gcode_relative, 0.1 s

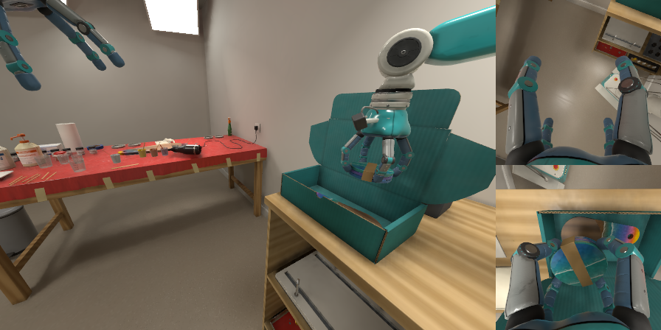R 481 -313 164, -1 1 -100, 93 -38 -1, 74, tips 0 -41 123, 42 0 123, 0 46 123, -44 0 123. L 487 235 348, 30 -23 -93, -5 -97 22, 126, tips 0 73 123, 73 0 123, 0 -73 123, -73 0 123. Base. Camera 169 -9 301, 93 -9 -35, -10 -100 0

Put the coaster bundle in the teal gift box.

T1 G91 G1 X3.0 Y1.7 Z-12.3 A0.0 B0.0 C0.0 S59.3
